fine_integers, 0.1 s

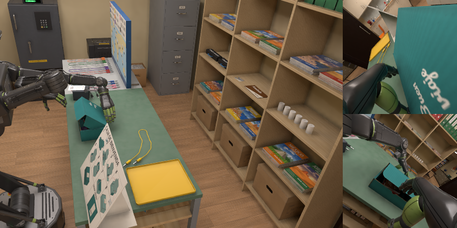R 321 10 1028, 22 1 -98, 98 3 22, 80, tips 15 0 124, 21 94 126, 4 95 126, -13 95 121, -28 96 106. L 608 7 911, 10 -5 -99, -2 100 -5, 96, tips 18 8 123, 21 -102 126, 4 -106 125, -13 -107 122, -28 -103 103. Base. Camera 373 -1543 1899, 34 78 -52, 93 -36 7
32102,1021,102765,20779,21325,2374,7959,1489,-21,12419,2112,9411,12566,411,9467,12564,-1255,9491,12106,-2789,9612,10648,60790,747,91096,-344,30455,-775,9600,1799,826,12299,2135,-10186,12553,437,-10635,12549,-1253,-10670,12191,-2773,-10292,10305,0,0,0

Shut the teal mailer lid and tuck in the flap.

32046,1012,103596,20785,21355,2280,7983,1493,-35,12416,2109,9414,12483,409,9447,12563,-1258,9477,12107,-2752,9567,10676,60773,728,91119,-353,30448,-774,9588,1799,826,12199,2135,-10587,12453,388,-10695,12523,-1246,-10609,12199,-2805,-10407,10255,6,-7,0
